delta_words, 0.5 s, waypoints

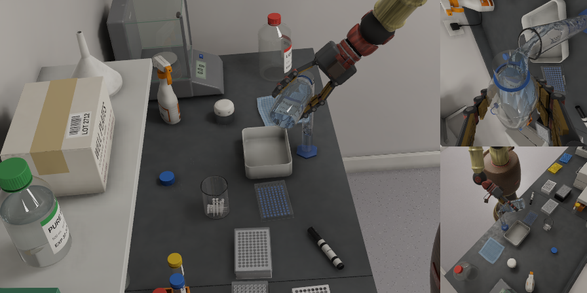R 102 886 1150, -76 63 -14, 64 73 -21, 71. Camera 1132, -5 66 75, 100 8 0

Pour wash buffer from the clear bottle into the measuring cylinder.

R right 1 up 2 tipnear 1 close 9
